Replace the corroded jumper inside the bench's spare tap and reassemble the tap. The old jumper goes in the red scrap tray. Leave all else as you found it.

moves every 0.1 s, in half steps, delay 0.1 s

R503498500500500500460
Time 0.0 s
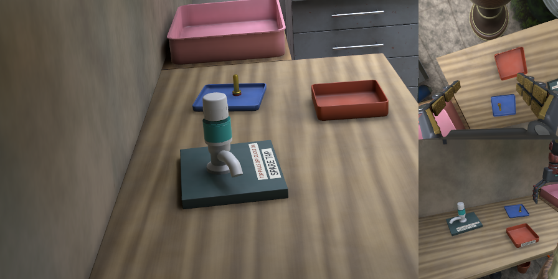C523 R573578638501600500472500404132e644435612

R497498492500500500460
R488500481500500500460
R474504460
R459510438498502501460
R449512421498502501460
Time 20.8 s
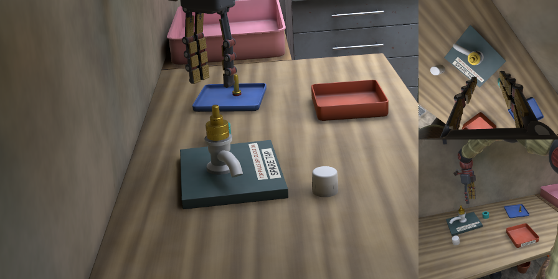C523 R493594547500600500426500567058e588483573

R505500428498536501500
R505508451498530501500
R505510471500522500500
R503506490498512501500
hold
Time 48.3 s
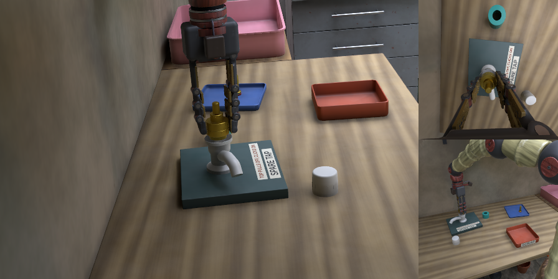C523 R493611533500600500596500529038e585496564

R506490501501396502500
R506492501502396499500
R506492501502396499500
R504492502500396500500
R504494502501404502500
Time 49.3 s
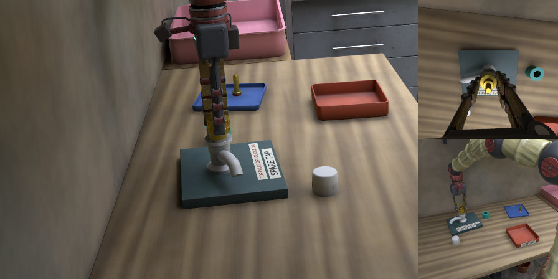C523 R493611532500600500489500599038e584496564

R504478502
R504462502
R504444502
R512436503
R544448504
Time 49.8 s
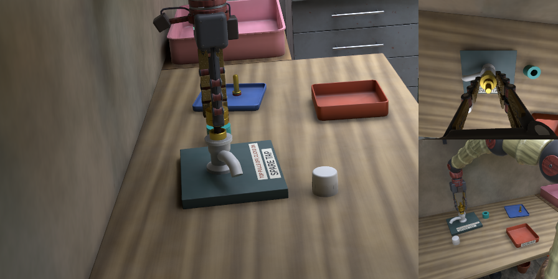C523 R493606532500600500490500599038e586493565

R579470507
R604502510
R606524509
R600544508
R590556508
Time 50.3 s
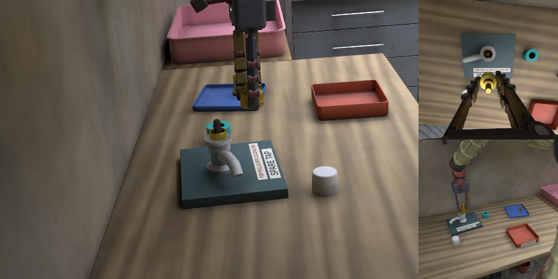C523 R512601534499600500490500599038e597475566

R583566509
R576574510
R562580508
R548584506
R530572502
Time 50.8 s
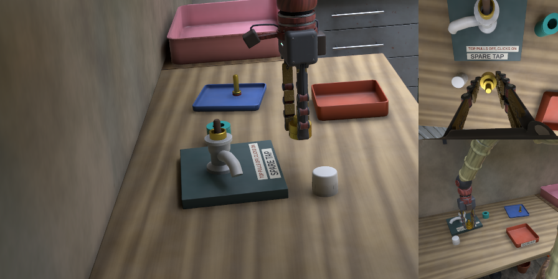C523 R531620536500600500489500599038e601475564

R517556502
R506532501
R507518502
R503504500
hold
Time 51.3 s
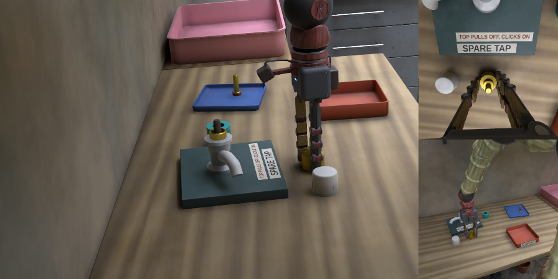C523 R535634536500600500490500599038e598482562

hold
R501500502498500501520
hold
hold
R504500502500500500500
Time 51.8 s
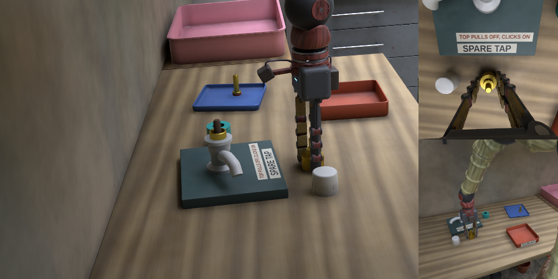C523 R535634536500600500489500599038e598483562

hold
hold
hold
hold
hold
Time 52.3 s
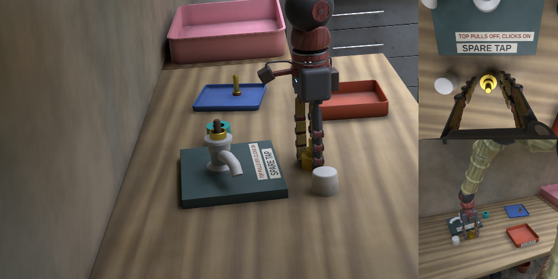C523 R536634536500600500489500599058e598483562

hold
hold
R501496502
hold
R501496502
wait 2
R501480502
R503458500500502500500
R501426502
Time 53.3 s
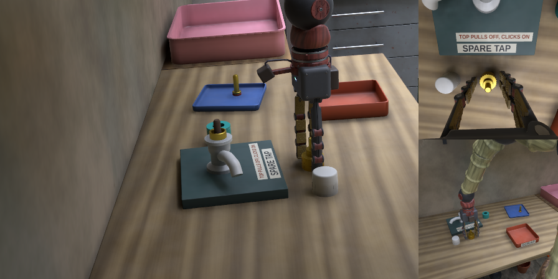C523 R535632536500600500490500599058e598482562

R501404502500502500472
R482392499500502500500
R458394498500502500500
R428412495500502500500
R407434494500504500500
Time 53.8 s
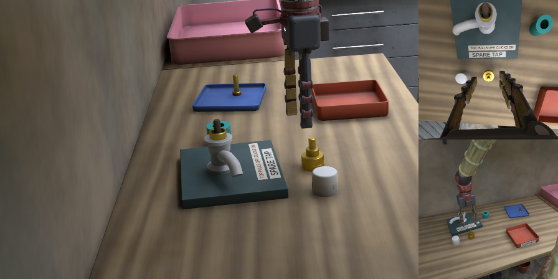C523 R530609536499600500492500600056e604470566

R394456491
R390470492500502500500
R393484492500502500500
R402494495
R428506495500502503500
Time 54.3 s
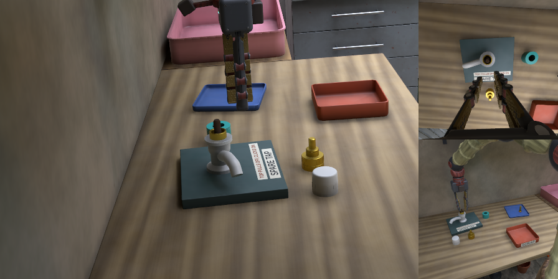C523 R502601533501600500494500600030e592481565

R455510497
R482508499
hold
hold
hold
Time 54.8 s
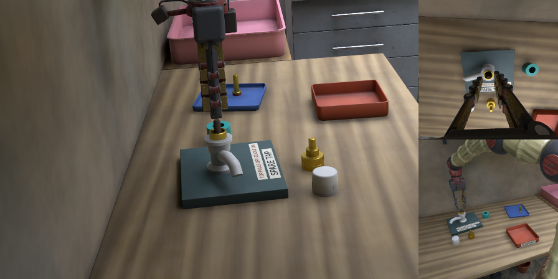C523 R493603532500600500495500600030e586492565

R504510502
R504526502
R504534502
R501530502
R504516502
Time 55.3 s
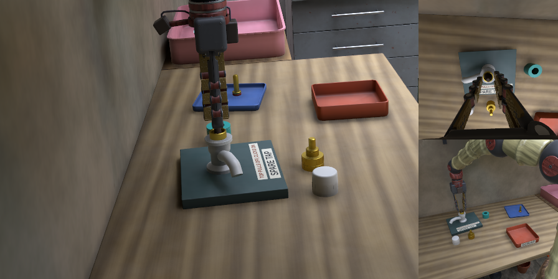C523 R493609532500600500495500600030e585495564

R504504502
hold
R504496502500500500470
R504496502
hold
hold
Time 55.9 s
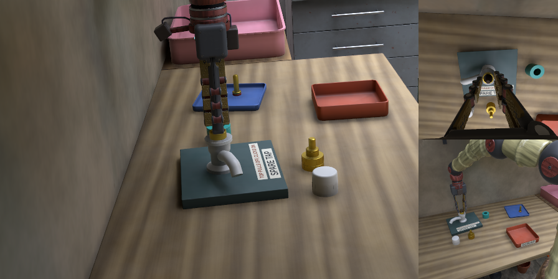C523 R493611532500600500495500600030e585496564

hold
hold
hold
hold
hold
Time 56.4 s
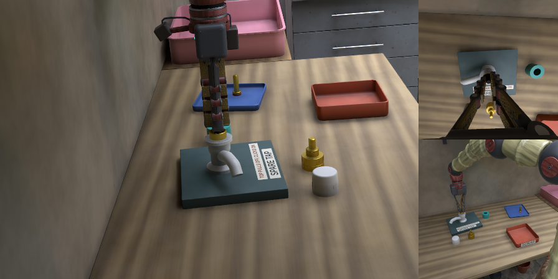C523 R493611532500600500495500600011e585496564

hold
hold
hold
hold
hold
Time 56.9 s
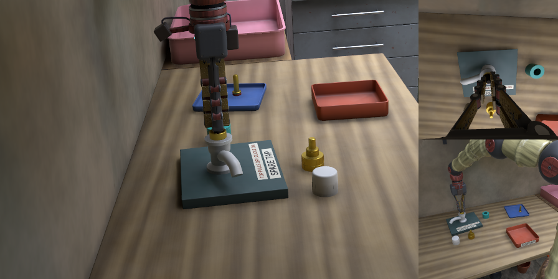C523 R493611532500600500495500600010e585496564

R504478502500502500500
R504460502500504500500
R503440500498508501500
R509434505500510500500
R525436526500510500500
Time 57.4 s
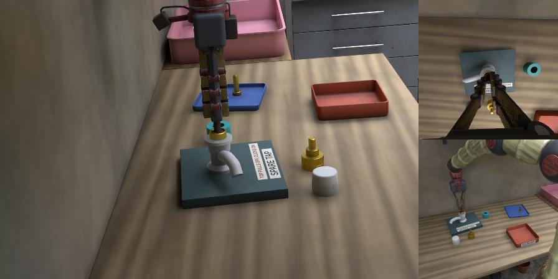C523 R493605532499600500498500600010e586492565

R546446550500510500500
R568468574499510498500
R581488584499510498500
R584506589500510497500
R583512587502510499500
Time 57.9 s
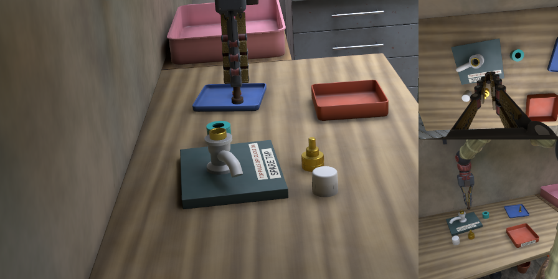C523 R505595546499600499507501600010e595474573

R580514587502510499500
R583516587502508499500
R582516589502508499500
R583518587502510499500
R582520586502510499500
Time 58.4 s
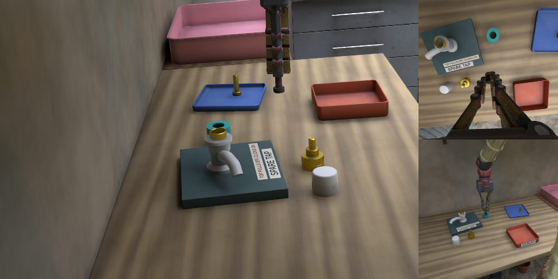C523 R524599565499600499514501599010e606461584

R582522586502510499500
R580526587502510499500
R580528587502510499500
R580532587502510499500
R578534584502510499500
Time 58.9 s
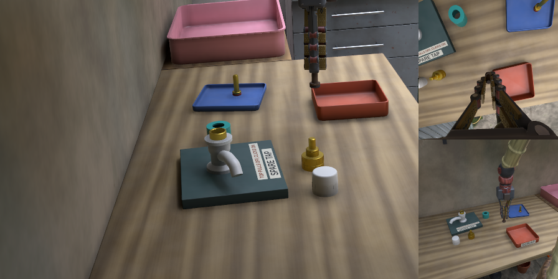C523 R544605587499600500523501597010e614455594

R574544579502510499500
R567554570502510499500
R543562545500510500500
R519560518500510500500
R504544502502508499500
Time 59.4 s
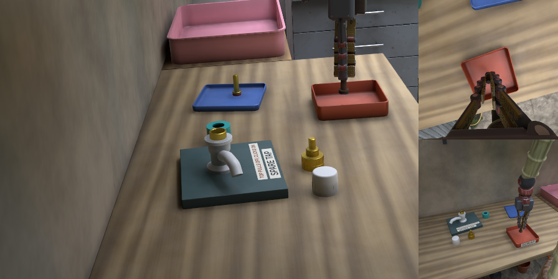C523 R563619608499600499532501595010e614458604

R502524499
R501508502501502502500
hold
hold
hold
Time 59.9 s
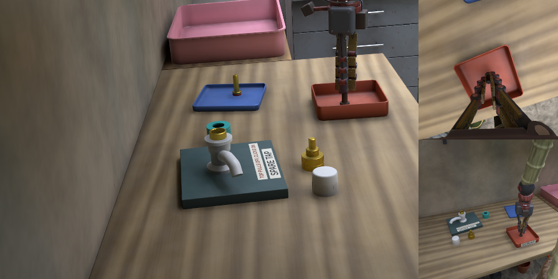C523 R563625608499600500536500593009e611462604

R504502502500500500521
hold
hold
hold
hold
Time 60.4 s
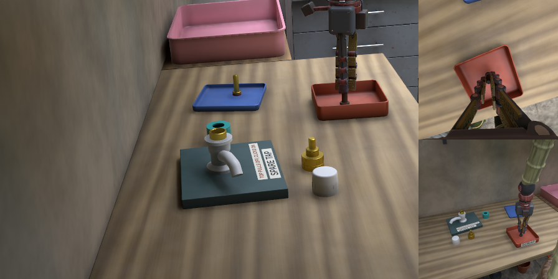C523 R563626608499600500537500593011e611463604

R503496500
hold
hold
hold
hold
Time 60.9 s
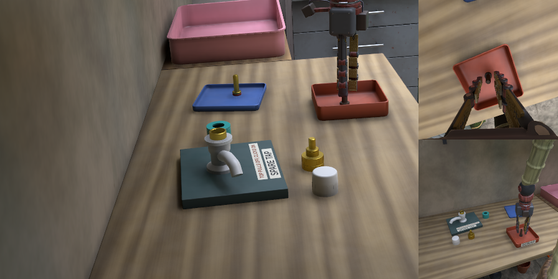C523 R563626608499600500536500593031e611463604

R501482502500502500503
R500464503
R489440509500504500500
R478424517500504500500
R453424531500506500500
R432438543500506500500
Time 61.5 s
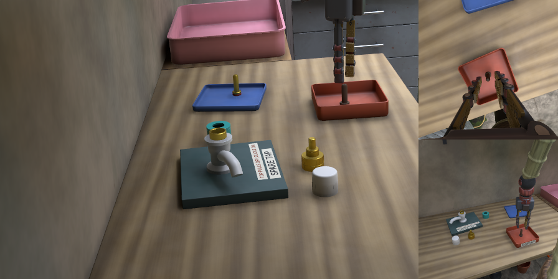C523 R561618609499600500538500592034e616457604

R415458553499506498500
R410474557499506498500
R409488558500506500500
R410494557501504502500
R410500557501504502500
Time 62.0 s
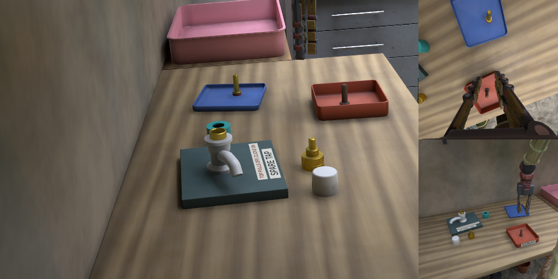C523 R542607621501600499543500590034e610459611

R410506557501506502500
R410514557500506503500
R412518556500506503500
R418522551501506502500
R429524545
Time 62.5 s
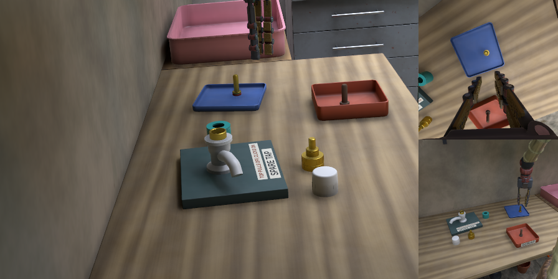C523 R516610636501600499548501588034e596474618

R449524535502504503500
R469518522501504504500
R489508509
hold
Re484508502
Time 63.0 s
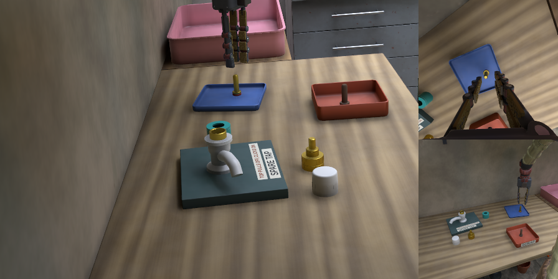C523 R503615644500600500551500586034e588486622

hold
R501498502
R501498502
R502504496
R500514490
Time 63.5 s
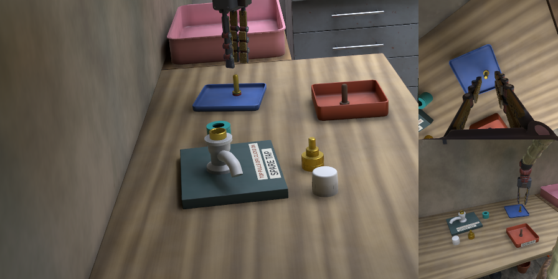C523 R503616644499600500551500586034e588486622

R501530489
R499540493
R503540498
R501526502
R504510502
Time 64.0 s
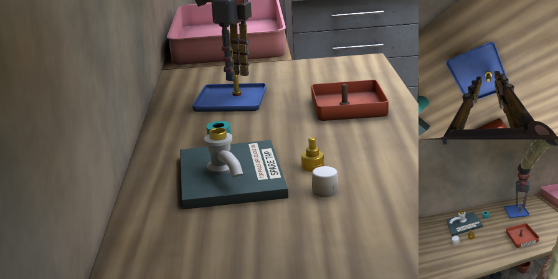C523 R503623642500600500551500586034e586491622

hold
hold
R501496502500500500466
hold
hold
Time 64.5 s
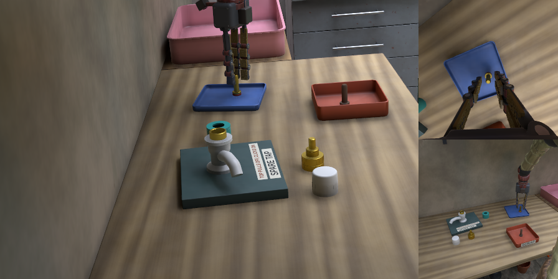C523 R503626642499600500551500586034e585492622

hold
hold
hold
hold
R503496500
